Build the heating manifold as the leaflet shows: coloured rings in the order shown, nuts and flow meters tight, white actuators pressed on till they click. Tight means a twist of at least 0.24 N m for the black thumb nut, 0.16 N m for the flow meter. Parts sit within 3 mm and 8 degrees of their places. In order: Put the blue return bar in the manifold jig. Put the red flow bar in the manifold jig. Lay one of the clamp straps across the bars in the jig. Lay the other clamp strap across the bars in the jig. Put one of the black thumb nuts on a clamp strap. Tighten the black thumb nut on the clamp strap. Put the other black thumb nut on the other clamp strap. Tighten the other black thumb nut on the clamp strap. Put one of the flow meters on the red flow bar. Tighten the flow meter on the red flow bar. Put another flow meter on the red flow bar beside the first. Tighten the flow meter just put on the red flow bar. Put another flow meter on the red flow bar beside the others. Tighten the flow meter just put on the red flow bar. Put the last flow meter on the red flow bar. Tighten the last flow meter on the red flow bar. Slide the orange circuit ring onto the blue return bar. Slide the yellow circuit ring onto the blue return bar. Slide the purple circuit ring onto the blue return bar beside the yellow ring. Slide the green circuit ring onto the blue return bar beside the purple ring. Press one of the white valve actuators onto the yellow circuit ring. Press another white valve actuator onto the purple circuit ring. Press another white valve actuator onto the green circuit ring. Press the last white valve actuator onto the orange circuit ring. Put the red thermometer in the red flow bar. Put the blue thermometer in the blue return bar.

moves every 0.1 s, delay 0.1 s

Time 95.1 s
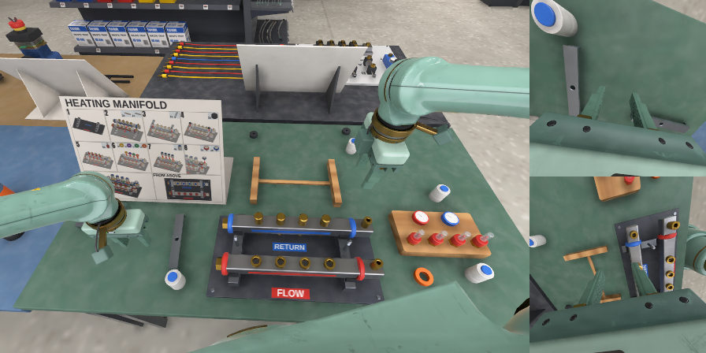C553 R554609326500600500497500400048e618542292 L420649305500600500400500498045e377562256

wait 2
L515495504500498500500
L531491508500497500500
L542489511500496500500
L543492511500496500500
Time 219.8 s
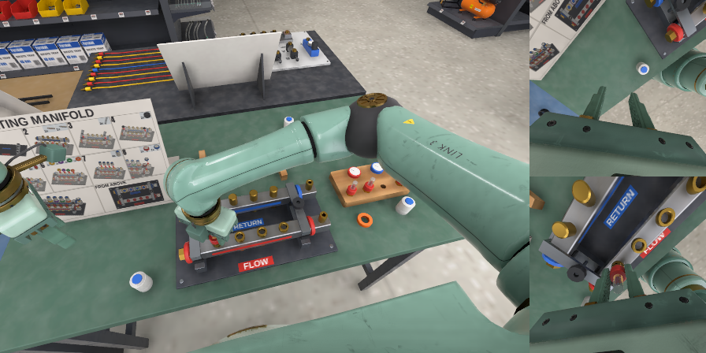C553 R470637301501600500588499452026e540563314 L407609293500600500574500433042e365545234

R499499498501555501500
R499499498501556501500
R499499499501556501500
R498499499501554501500
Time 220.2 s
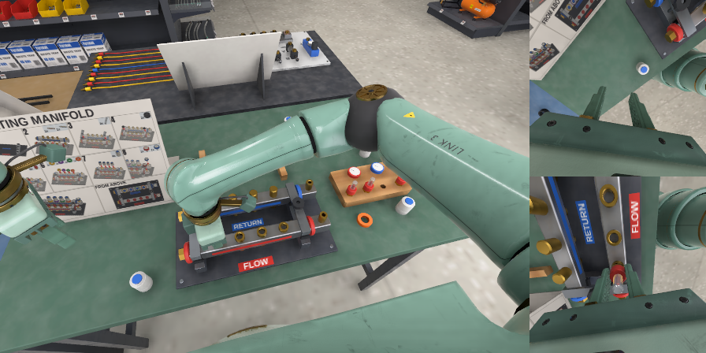C553 R470637301501600499525499403026e539560315 L407609293500600500574500433042e364545234

R498499499501555501500
R498499499501555501500
R498499500501555501500
R499499500501555501500
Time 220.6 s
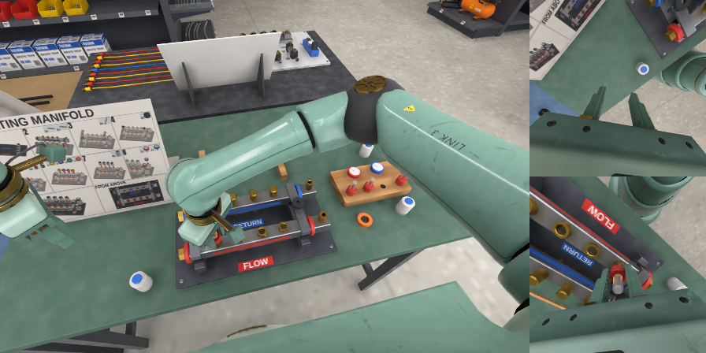C553 R470637300500600499447499415026e538557315 L407609293500600500574500433042e364545234

R499499500501556501500
R499499501501555500500
R499499501501555500500
R499499501502554500500
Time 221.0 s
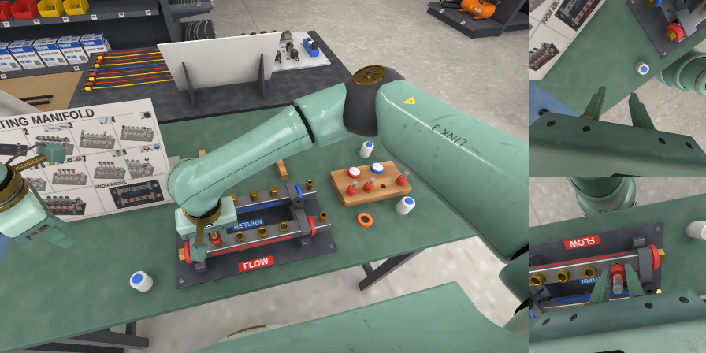C553 R470637300500600499402499481026e537554316 L407609293500600500574500433042e364545234

R500499501501555500500
R500499501501551500500
R501499501501532500500
hold
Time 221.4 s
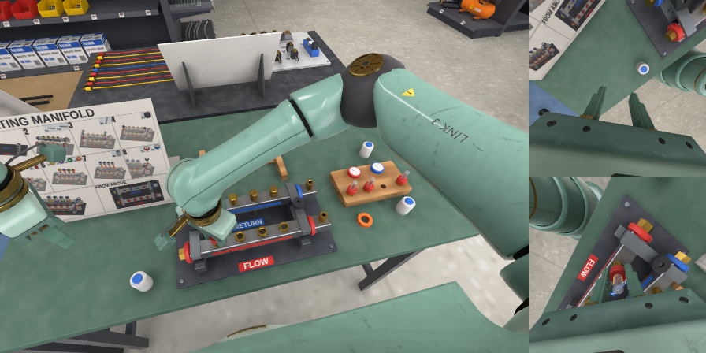C553 R470637301499600500415500553026e535550316 L407609293500600500574500433042e365545234

hold
hold
R501499501501498499515
R501499501501493499512
R501499500501475500500
